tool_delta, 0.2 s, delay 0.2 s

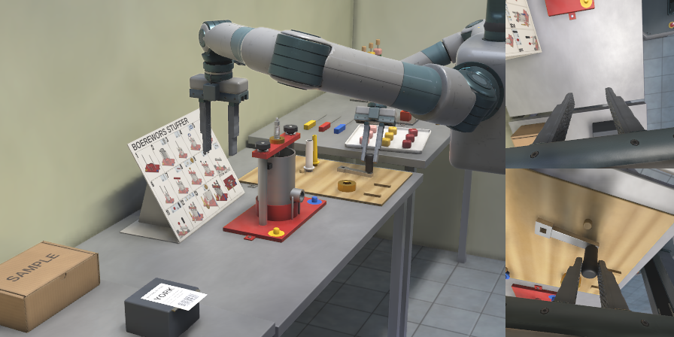R 371 823 2515, -17 87 -47, 94 0 -33, 27. L -79 569 1826, 0 100 0, 89 0 -46, 57. Camera 884, 0 32 95, 100 0 0

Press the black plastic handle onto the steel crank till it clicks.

R506500510500500500490 L500500500
